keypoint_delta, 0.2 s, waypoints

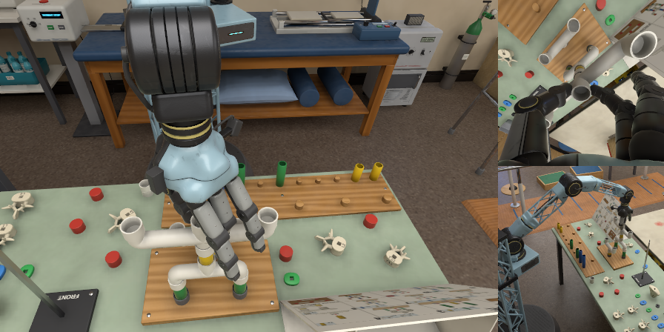R -69 403 294, 1 100 -3, 77 -2 -63, 28, tips 0 -27 175, 30 95 176, 0 25 178, -30 95 177. Base. Camera 1421, 2 69 73, 100 -2 0

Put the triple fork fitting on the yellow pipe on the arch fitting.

R500508501512500489489501508t500514495i500500500m500478492r500500500 B500500500
